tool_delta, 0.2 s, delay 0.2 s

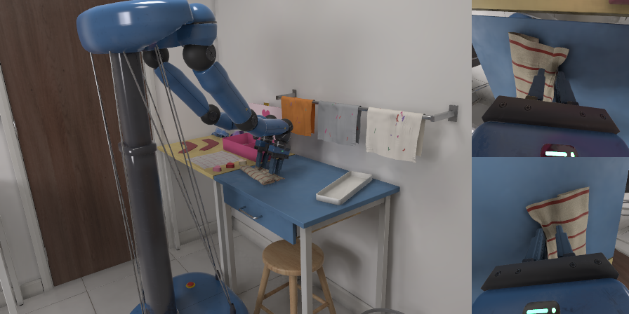R 142 612 1752, -28 94 -17, -86 -33 -40, 24. L 85 612 1873, -27 95 -17, 86 32 40, 24. Base. Camera 1431, -2 29 96, 100 7 0

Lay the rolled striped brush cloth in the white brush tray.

R500490496508499500500 L500511497492500500500 B500500500
